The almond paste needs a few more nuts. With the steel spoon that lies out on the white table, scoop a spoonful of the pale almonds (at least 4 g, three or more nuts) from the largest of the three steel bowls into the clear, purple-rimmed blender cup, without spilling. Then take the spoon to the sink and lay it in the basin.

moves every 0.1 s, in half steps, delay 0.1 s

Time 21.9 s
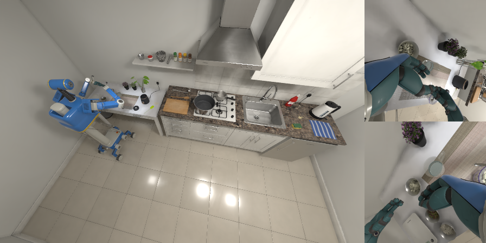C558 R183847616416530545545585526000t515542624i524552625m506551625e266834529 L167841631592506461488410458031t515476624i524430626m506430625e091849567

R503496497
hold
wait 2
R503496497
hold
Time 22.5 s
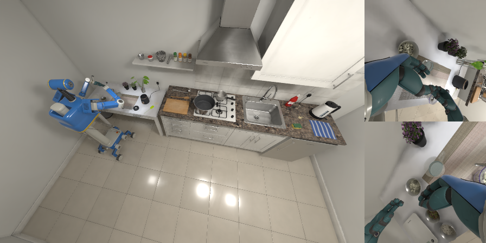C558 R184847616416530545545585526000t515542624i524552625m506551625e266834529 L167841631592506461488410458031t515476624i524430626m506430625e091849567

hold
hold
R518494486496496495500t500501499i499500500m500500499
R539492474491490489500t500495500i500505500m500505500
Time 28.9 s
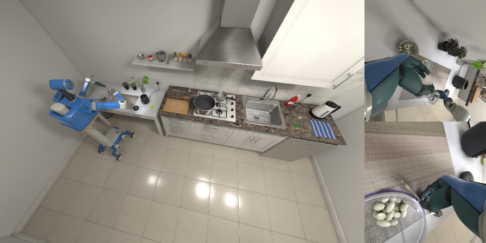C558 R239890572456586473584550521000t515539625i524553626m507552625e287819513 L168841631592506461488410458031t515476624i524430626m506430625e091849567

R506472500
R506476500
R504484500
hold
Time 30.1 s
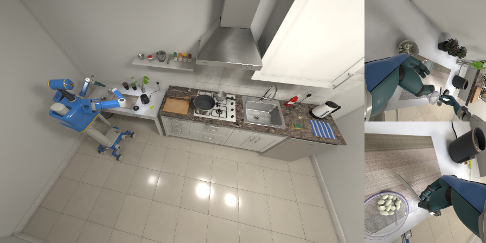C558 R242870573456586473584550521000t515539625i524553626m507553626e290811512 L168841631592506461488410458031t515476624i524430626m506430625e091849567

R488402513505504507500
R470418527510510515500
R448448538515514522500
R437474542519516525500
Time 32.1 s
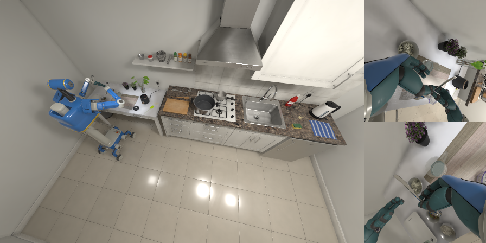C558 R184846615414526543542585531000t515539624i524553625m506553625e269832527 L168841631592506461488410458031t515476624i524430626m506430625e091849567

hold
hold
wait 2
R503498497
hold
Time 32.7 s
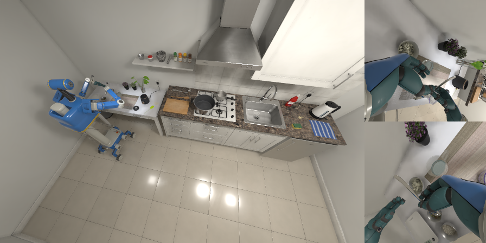C558 R183847616414525544541586532000t515539624i524553625m506553625e268833527 L168841631592506461488410458031t515476624i524430626m506430625e091849567

hold
hold
L518498491503502501500t500497500i500502500m500501500
L538500482503504501500t501489498i499506499m500504499
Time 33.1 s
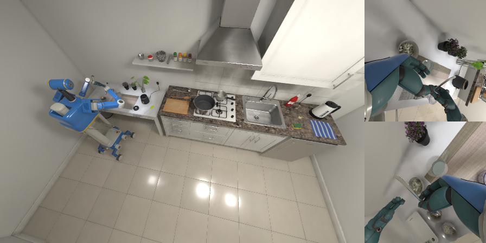C558 R184847616414525544541586532000t515539624i524553625m506553625e269833527 L168841631592506461488410457031t515476624i524430626m506430625e091849567

L555500476503504501500t500496500i500505499m500504500
L559502474505504502500t500497501i500505500m500504501
L551502477t499500501m500503501
L541500479503502501500t500498500i500503500m500504500
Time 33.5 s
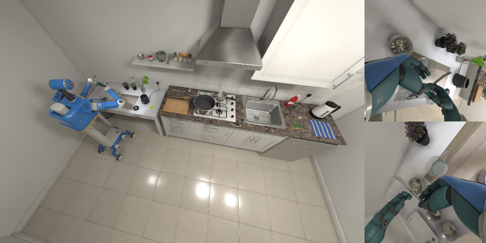C558 R184847616414525544541586531000t515539624i524553625m506553625e269833527 L178842627591508459487411455021t515471624i524436625m506434625e094850567

L530500484t500493498i500503499m500504498
L524498486t501484495i499508498m500508497
L514498492t500498500i500501500m500501500
Lt501493498i499504499m500504499
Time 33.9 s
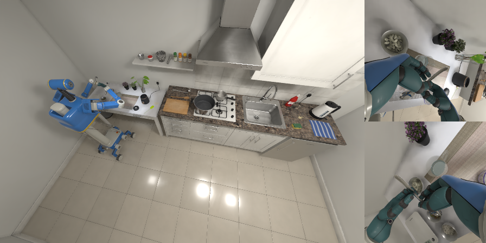C558 R184847616414525544541586531000t515539624i524553625m506553625e269833527 L184842624590508458487412455004t516461622i523442624m506441623e098851567

Rt499506498 Lt499509503i501496501m500497502
Lt499506502
Lt499507502
L500496496
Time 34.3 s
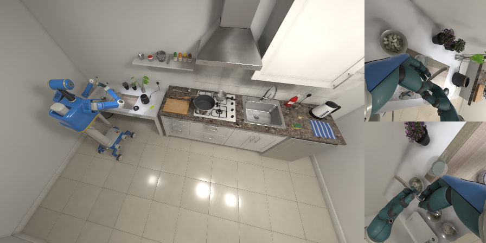C558 R184847616414525544541586532000t515539624i524553625m506553625e269833527 L184842624590508458487412455012t515466624i524439625m506439625e098851567

L502496495t500495500i500504500m500505500
Lt500495500
Li500504500m500505500
Lt500496500i500504500m500505500
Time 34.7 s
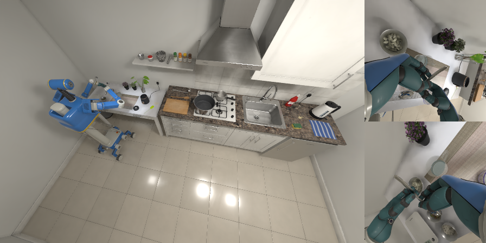C558 R184847616414525544541586532000t515539624i524553625m506553625e269833527 L185842624590508458487412455008t515464624i524441625m506442625e098851567

Lt500496500i500504500m500505500
Li500505500m500505500
Lt500501500i500505500m500500499
Lt500497499i499500500m500502499
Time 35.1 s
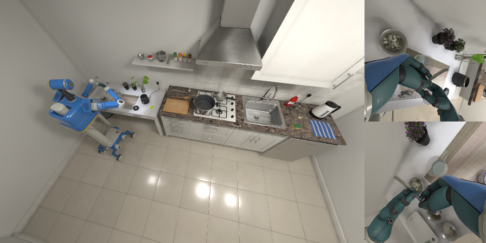C558 R184847616414525544541586532000t514539624i524552625m506553626e269833527 L185842624590508458487412455000t515462625i524446626m507446626e098851567

Lt501492498i499501499m500504498
Lt502488496i498502498m499506497
hold
Li499505498m499507497
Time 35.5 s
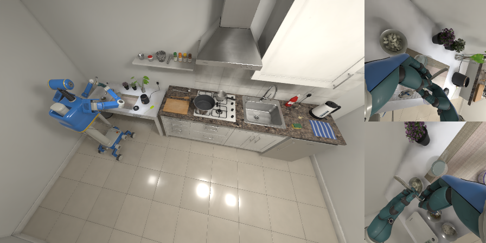C558 R184847616414525544541586532000t514539624i524552625m506553625e269833527 L185842624590508458487412455000t515460624i523446625m506446626e098851567

Lt501490497
hold
hold
L501496497
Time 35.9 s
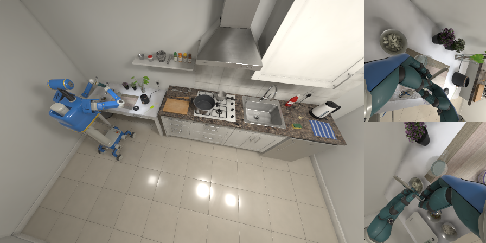C558 R184847616414525544541586531000t514539624i524552625m506553625e269833527 L185842624590508458487412455000t515460624i524447625m506447626e098851567

L503496497
hold
hold
hold
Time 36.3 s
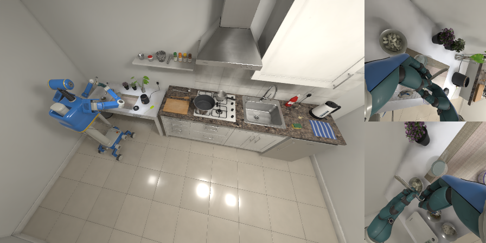C558 R184847616414525544541586532000t514539624i524552625m506553625e269833527 L185842623590508458487412455000t515460624i524446625m506446626e098851567

Rt501503499i500499500m500498499 Lt502485494i498507498m499509496
Rt499500500i500499500m500499500 Lt502480492i498509497m499511494
Rt500498500i500502500m500502500
Rt500496500i500505500m500505500 Lt502480492i498509496m499512494
Rt500490500i501512500m500512500
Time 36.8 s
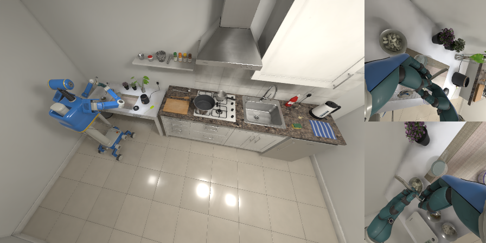C558 R184847616414525544541586531002t514537625i524553625m506554626e269833527 L185842623590508458487412455000t515459624i524447625m506447626e098851567

Ri500511500m500511500
Rt501494500m500507500
hold
Rt501500500
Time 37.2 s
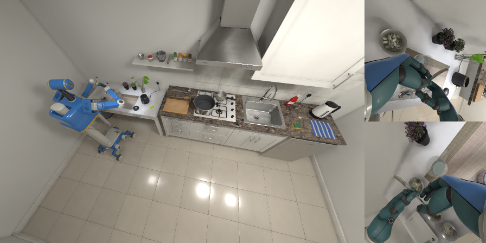C558 R184847616414525544541586531021t515528625i524565625m506565626e269833527 L185842623590508458487412455000t514459624i524447625m506447626e098851567

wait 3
R511494491t500497500i500503500m501503500
R529488482e527488481
R549484476503498497500t500493500i500507500m500508500 L494496502506496500500
R559482476504494490500 L486496514514486498500
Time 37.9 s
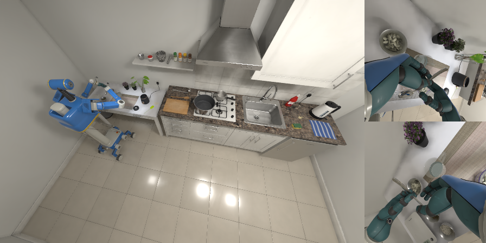C558 R187846614414525544541586532027t515526625i524568625m507567626e271832525 L185842624590508458487412455000t514459624i524447625m506447626e098851567

R550490486508488482500t500494500i500506500m500506500 L478498526522476500500
R526498505509484475500i500503500 L473498530523472499500
R503508518511482470500t500497500i500503500m500503500 L472496533523472499500
R493510526513480467500 L471498535523470499500
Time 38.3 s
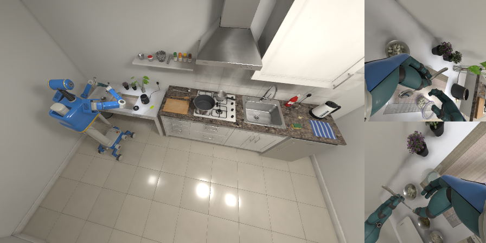C558 R196845612414535538549577540039t515520625i524574625m506574626e277827521 L181842630596513475495419441000t514459624i524447625m506447626e095854563

R489512526513480467500t500497500i500502500m500502500 L472498533525470498500
R489510526513482467500 L475498529525472498500
R490510523513482467500t500497500i500502500m500502500 L475496529525472498500
R490510523511480468500i500502500 L476498531523470499500
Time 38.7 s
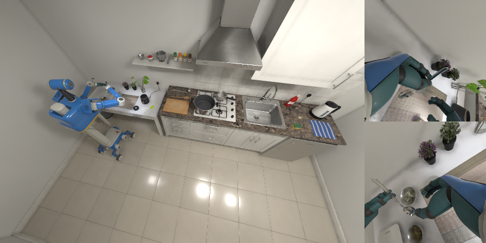C558 R194849618420551530559561553044t515517625i524576625m506576626e274823528 L176843638599515497508431428000t514459624i524447625m506447626e092857557

R491512525511480468500t500498500i500503500m500502500 L474500532523470499500
R489512526513480467500i500502500 L477498533525472498500
R490510523513482467500t500498500i500502500m500502500e479476534 L476498531526472500500
R488510524513482467500e479476532 L476498531526470500500
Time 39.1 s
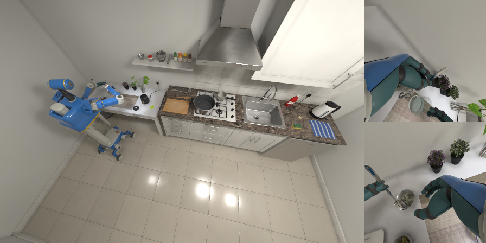C558 R192852623430567524562541566048t515515625i524579625m506578626e271819535 L170843646597512519523444420000t514459624i524447625m506447626e094861551

R490510523513482467500t501497500i500502500m500503500e476478531 L476500531523470499500
R490512523513480467500i500502500 L477500533525470498500
R488512524511480468500t500497500i500503500m500503500 L479506532525472498500
R488512524511482470500 L478512531523472499500e540516475
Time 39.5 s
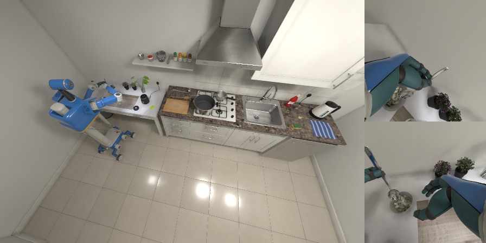C558 R191856628444580522560521578053t515513625i524581625m506581626e266815542 L165843654591507541540459418000t514459624i524447625m506447626e099865545

R488512524513482469500t500497500i500503500m500502500 L482520525519476499500e525510481
R490514523513480467500 L488530513513486499500e502504488
R487516522513480467500t500497500i500503500m500503500 L497528503e491500495
R486524523513480467500 L499514498e494500500
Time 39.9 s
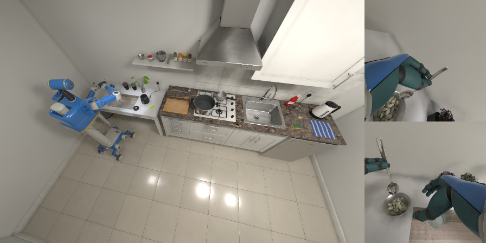C558 R189859634460589522551501586059t515510625i524584625m506583626e260812547 L162848659585501553550468420000t514459624i524447625m506447626e103867541

R484534524512482471500i500501500 L499500498500498500500e499500503
R484548524508486477500 Le501500502
R485564521505492485500
R484582519
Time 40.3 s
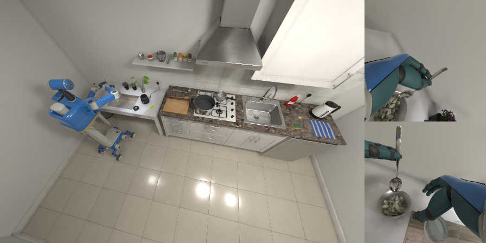C558 R186868639475594524539487591062t515508625i524585625m507586626e253812551 L162850659584501554551468420000t514459624i524447625m506447626e102867540

R484582515e455544501
R489564509e464530502
R493536505
R498516501502500499500
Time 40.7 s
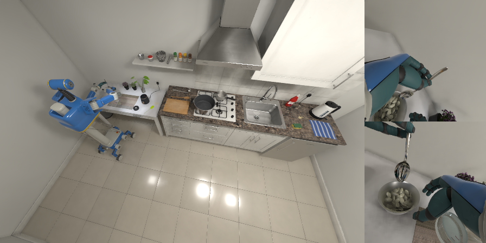C558 R183884643477594524539486591062t515508625i524585625m507586626e245820552 L162850659584501554551468420000t514459624i524447625m506447626e102867540

hold
hold
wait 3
R501494497
hold
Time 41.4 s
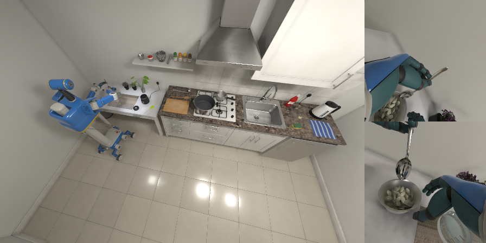C558 R183885643477594525538485591062t515508625i524585625m506586626e243821552 L162850659584501554551468420000t514459624i524447625m506447626e102867540

hold
hold
R495508504 L503512497
R491518510 L504528494503498501500e501502491
R485522510 L504540494e498504490
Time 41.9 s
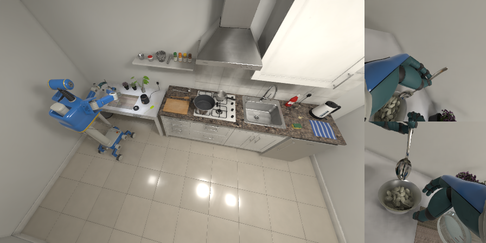C558 R183885643477594525539485591062t515508625i524585625m507586626e243821552 L162850659584501554551468420000t514459624i524447625m506447626e103867540

R487518510 L502540495503496501500t501480491m500511494e502504488
R491512504 L502540495e510504487
R500502500501500502500 L502534495500498500500e513504490
L499526503492498497500e505500502
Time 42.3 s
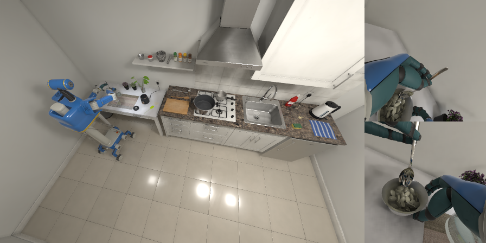C558 R180890646477594525538485591062t515508625i524585625m506586626e237823553 L162859658583500556553469421000t514459624i523447625m507447626e103868537

L496518510482498492500
L493516516478500489500
L491516516476500488500
R499498498 L491516515474500489500e497492525
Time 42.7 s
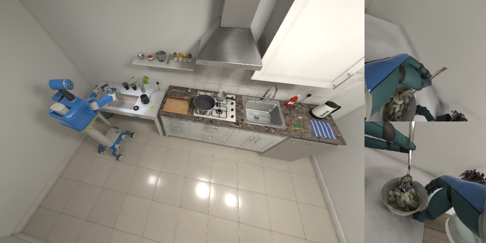C558 R180890646476594525538485591062t515508625i524585625m507586626e238823552 L162864660583502556552461424000t515459624i524447625m507447626e103867539

L493512514474500489500e500492526
L494514513475502486500e492488529
L495514515477506486500e481484533
L498514516480514482500
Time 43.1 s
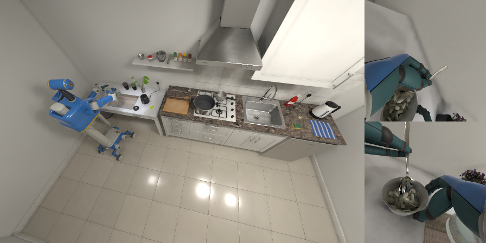C558 R180890646476594525538486591062t515508625i524585625m507586626e237823553 L160868664583505555547442434000t515459624i524447625m507448625e102865544

L499516513484522481500
L498514512485522480500
L497510508487514484500
L499502498488496498500
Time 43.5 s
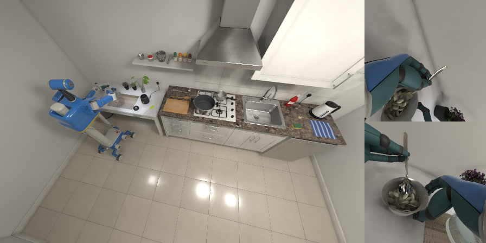C558 R180890646476594525538486591062t515508625i524585625m506586626e238823552 L159872667590500544530428438000t515459624i524447625m507448625e093860552

L500498489487480512500
L498494486487472520500
L497492488487470520500
L496494491490472517500
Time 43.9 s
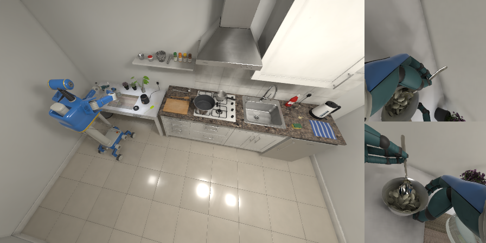C558 R180890646476594525538486591062t515508625i524585625m507586626e238823552 L158873666585508552539424448000t515459624i524447625m507448625e097862551

L499496492492480512500e529504497
L502498495499500498500e497498503
L506500500505520485500e469490508
L507504501509530479500
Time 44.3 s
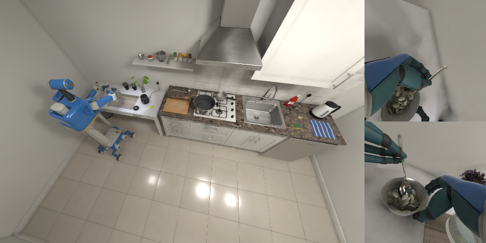C558 R180890646476594525538486591062t515508625i524585625m507586626e238823553 L158873666577516561550425457000t515459624i524447625m507448625e102863550

L507502501511530478500
L505502502507526480500
L504500500505518485500
L504496494497500499500
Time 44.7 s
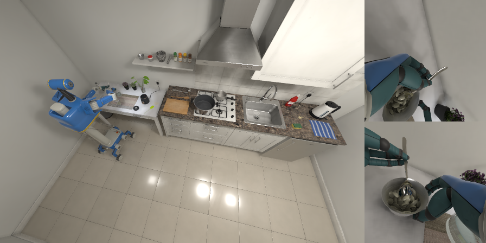C558 R180890646476594525538486591063t515508625i524585625m506586626e237823552 L159873666588503547531422446000t515459624i524447625m507448625e094860552

L500496489490482513500
L498494486487472520500e533516487
L497494486487470522500
Rt501501499 L498494490489474520500
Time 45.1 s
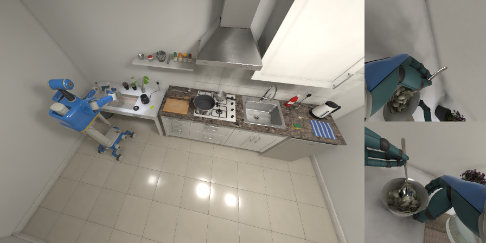C558 R180890646476594525538486591063t515508625i524585625m507586626e238823552 L159874665585508552537421451000t515459624i524447625m507448625e096861551

L499494492490480513500
L503500497497498497500
L505504502502516484500
L504506505506528476500
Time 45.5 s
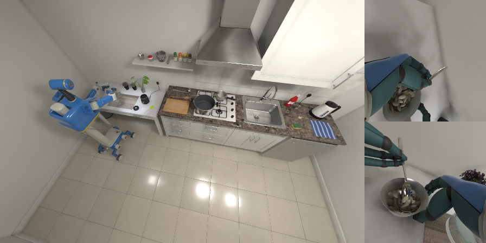C558 R180890646476594525538486591063t515508624i524585625m507586626e238823552 L159874664578518561548421461000t515459624i524447625m507448625e101863550

L504504505507528475500
Rt502501501 L503504503506522478500
L504502500500514485500
L502500495494500500500
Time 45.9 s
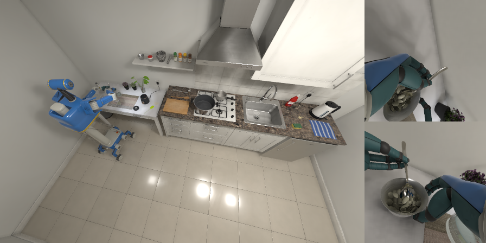C558 R180890646476594525538485591063t515508624i524585625m506586626e238823552 L160875665589502546527417451000t515459624i524447625m507448625e094860552

Rt501502500 L498498490486484514500e511502500
L496496489483476522500t501480492i498508497
L496494489483474522500
L498496494486482512500
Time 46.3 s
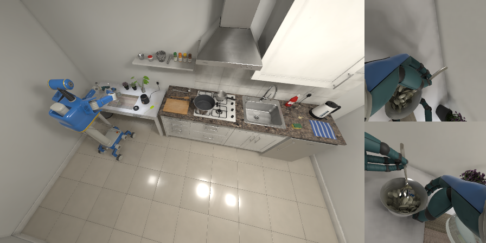C558 R180890646476594525538485591062t516509624i524585625m506586626e238823552 L159876664585511552535415460000t515459624i524447625m507448625e095860552

L501500497490492502500
L503506501496506489500
Rt500500501 L506510504501518476500
L505510507503524471500
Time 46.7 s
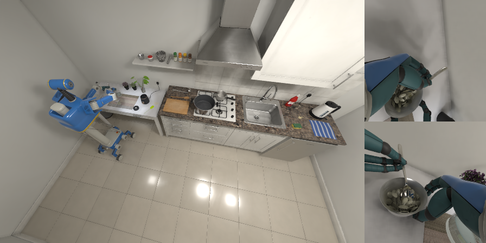C558 R180890646476594525538486591061t516509624i524585625m506586626e238823552 L159877664580519557542414469000t515459624i523447625m507447626e098861553

L504508505503520471500
Rt500500499 L499504503493506488500
Rt500500499 L497502497481492507500
L497498493475484519500
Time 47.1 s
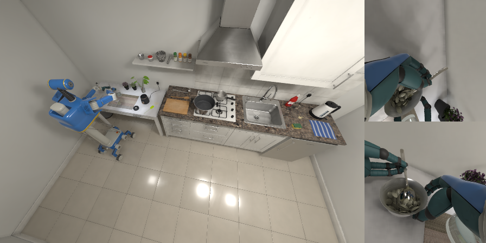C558 R180890646476594525538486591062t515509625i524585625m506586626e238823552 L160879665589503546521408466000t515459624i523447625m507447626e095859555

L498500494473482518500
L498506501471490503500
L497512510471498486500e505480535
L494512513470502480500
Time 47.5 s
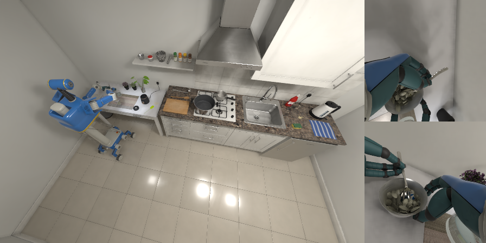C558 R180890646476594525538485591062t515508624i524585625m506586626e238823552 L159881665583520552531406486000t515459624i523447625m508447626e098857558

L493510514467502481500
L494506513464500484500
L494504513462500487500
L494502511463500489500t502480492i499507497m498512494
